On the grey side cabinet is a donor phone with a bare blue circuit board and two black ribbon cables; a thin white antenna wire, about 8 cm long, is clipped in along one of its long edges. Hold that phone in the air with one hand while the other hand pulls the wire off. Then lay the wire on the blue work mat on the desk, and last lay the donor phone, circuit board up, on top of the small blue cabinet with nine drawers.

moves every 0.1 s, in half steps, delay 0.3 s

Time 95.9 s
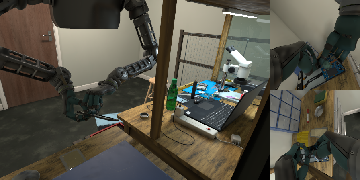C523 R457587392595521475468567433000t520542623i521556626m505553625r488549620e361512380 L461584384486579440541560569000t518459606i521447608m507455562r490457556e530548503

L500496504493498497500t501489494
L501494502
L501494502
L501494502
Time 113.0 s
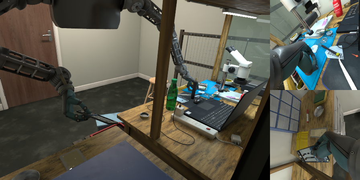C523 R457587392594521475467567434000t520542623i521556626m502551624r488547618e361512380 L622628561508600501401509489000t518460606i520448608m507456569r490459561e552503561

hold
L498502501
hold
hold
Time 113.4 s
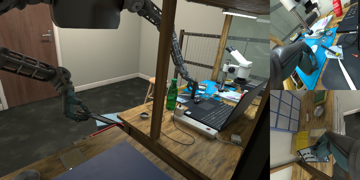C523 R457587392594522475467567434000t520542623i521556626m502551624r488547618e361512380 L622629561509600501401509489000t518460606i520448608m507456569r490459562e552503561

L500502500t500498499i500502499e492506505
Lt499500500i500501500e488508507
Lt500502500i500498500
Lt500505500i500495500
Lt500510500i499488500m500500501r500500501
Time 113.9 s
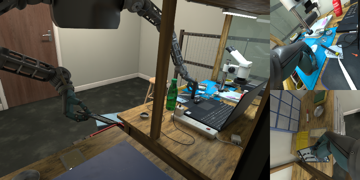C523 R457587392594521475467567434000t520542623i521556626m502551624r488547618e361512380 L621629561508600501401509489000t518460606i520448608m507456569r490459562e551504561

Lt500509500i498489500m500501503r500500503
Lm500501504
Lr500500503
Lm499500502
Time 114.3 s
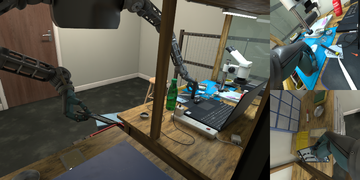C523 R457587392594521475467567434000t520542623i521556626m502551624r488547618e361512380 L621629561508600501401508489000t518465607i520443608m507456569r490459562e550505562

hold
Lm500500501
hold
R500496496502502499500
R497480476507506496500 L494498499
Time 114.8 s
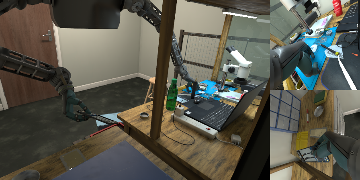C523 R457587392594522475467567434000t520542623i521556626m502551624r488547618e361512380 L621629561508600501401509489010t518470607i518435608m506457574r490459566e550505562

R495458451511508491500 L489494497e498490508
R493440429514512489500 L486484497503498498500e500478512
R489432419518514487500 L489474497506496494500
R490428416518516487500 L494464501511494488500
R492428415518516487500 L494462506515494486500
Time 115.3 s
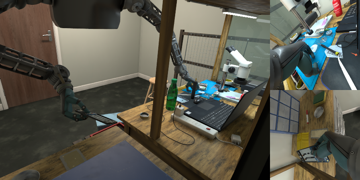C523 R456583387594520473467571438000t520542623i521556626m502551624r488547618e358508379 L621628561509600501401509489010t518471607i518435608m507457574r490459566e550504562

R495430413518516487500 L493468511516494488500e526466488
R497432412518514487500 L494474513514494489500e522474486
R500434410516514488500 L495478515512494490500
R503436406512514490500 L495480518512494490500
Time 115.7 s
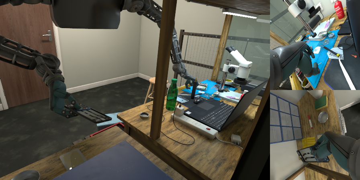C523 R454568370592515465468581451000t520542623i521556626m502551624r488547618e347496380 L619622562516598508402517486010t518471607i518435608m507457574r490459566e553496563

R507442406511514491500 L494482520512494490500
R509444405511514491500 L495480518512496490500
R515448403509514492500 L496480517512496490500
R518452401506512494500 L495480515512494490500
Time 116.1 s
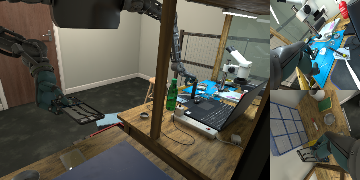C523 R453554351589511457471589464000t520542623i521556626m502551624r488547618e341486382 L618617565523596518405526484010t518471607i518435608m507457574r490459566e556492561

R523456401504512495500 L495482515511494491500
R524458400504512495500 L495484515509496492500e507496493
R526462403504510495500 L496488512509496492500e510498489
R525464409502510496500i498469482e545480474 L499488510507496493500
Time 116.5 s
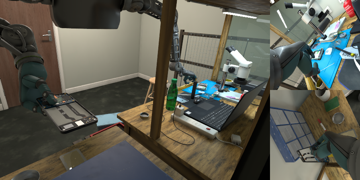C523 R456544330585509449474592472000t520542623i521556626m502551624r488547618e343482380 L617613569529592527407534484010t518471607i518435608m507457574r490459566e557491561

R520470423502508496500 L498490508506498494500e506500494
R515476441503508498500 L497490511506498494500
R506490468
R501494487
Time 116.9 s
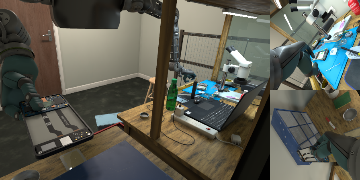C523 R460535310582508443475594477000t520542623i521556626m502551624r488547618e351479374 L617609572533588534410540483010t518471607i518435608m507457574r490459566e559490559

R499500498
hold
R503500498
R519508481
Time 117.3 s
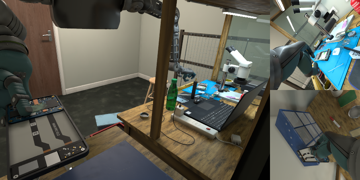C523 R462532301580508440475595479000t520542623i521556626m502551624r488547618e355477372 L617608573535586536411543483010t518471607i518435608m507457574r490459566e559490559

R538516462
R547520454
R543518459
R530520469
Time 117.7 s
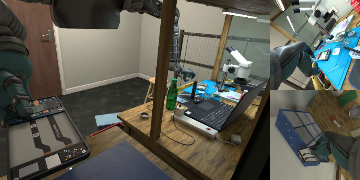C523 R463533300580508440475594479000t520542623i521556626m502551624r488547618e357477371 L616608574535586536411543483010t518471607i518435608m507457574r490459566e559490559

R524522478
R513524487
R506524494
R499520498
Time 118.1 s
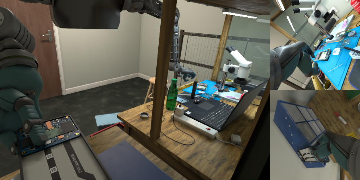C523 R472537292580508440475594479000t520542623i521556626m502551624r488547618e368479367 L617608574535586536411543483010t518471607i518435608m507457574r490459566e559490559

R500514500
R500508500
hold
hold
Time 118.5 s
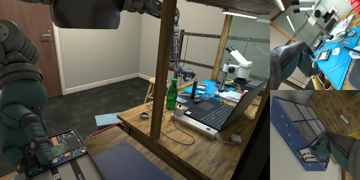C523 R473541290580508440475594479000t520542623i521556626m502551624r488547618e372482367 L617608574535586536411543483010t518471607i518435608m507457574r490459566e559490559

hold
R500502500t496520491i499483493m502494497r501498499
Rt500499500i500499500m500499500r500499500
Rt500498500i500502500m500502500r500502500
R500502500t500497500i501504500m499504500r499504500
Rt498491500i501510499m500511499r499514501
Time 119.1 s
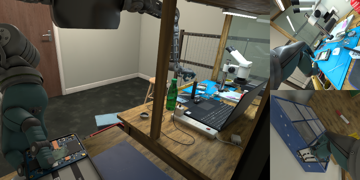C523 R473543290580508440475594479000t520541623i519556626m502551625r488547618e372482367 L617608573535586536411543483010t518471607i518435608m507457574r490459566e559490559

R500500500500498500500t496482500i501516499m500520501r498518502
Rt495485500i500510500m501512500r500513502
R500500500t496492500m502508500r501511502
Rm502502500
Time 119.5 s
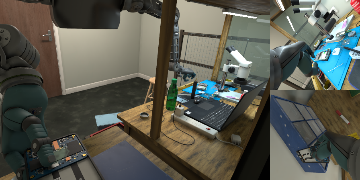C523 R473543290580508440475594479012t520534624i521563625m501559624r487556619e372482367 L617608573535586536411543483010t518471607i518435608m507457574r490459566e559490559

Ri500499500
hold
Rm501500500
hold
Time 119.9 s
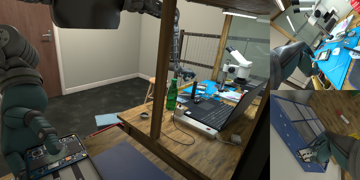C523 R473543290580508441475594478033t515523624i520571626m503570625r488570622e372482367 L617608573535586536411543483010t518471607i518435608m507457574r490459566e559490559

hold
R486500516508508490500
R474500533514514482500
R463502542516518476500 L498500501
R466502543516518476500
R467500542517518475500
R470496538517516478500
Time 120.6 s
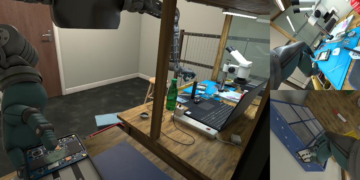C523 R471543293578506437480597484033t515523624i521571625m504570625r488571622e368483368 L617608573535586536411543483010t518471607i518435608m507457574r490459566e559490559

R478482525512512485500
R491468513506506491500
R505468497
R510482486
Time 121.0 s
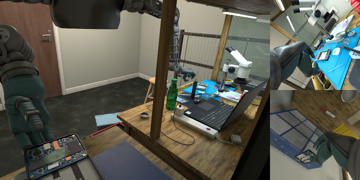C523 R464543301569501428496600497033t515523624i521571625m504570625r488571622e358486372 L617608574535586536411543483010t518471607i518435608m507457574r490459566e559490559

R519494481
R525498475
R530500469
R533500465
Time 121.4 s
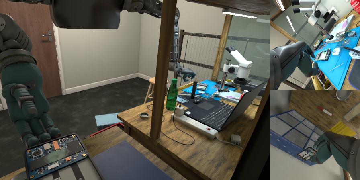C523 R463537302568500426500600500033t515523624i521571625m504570625r488571622e356485372 L616608573535586536411543483010t518471607i518435608m507457574r490459566e559490559

R534500467
R530500469
R525500472
R519500478
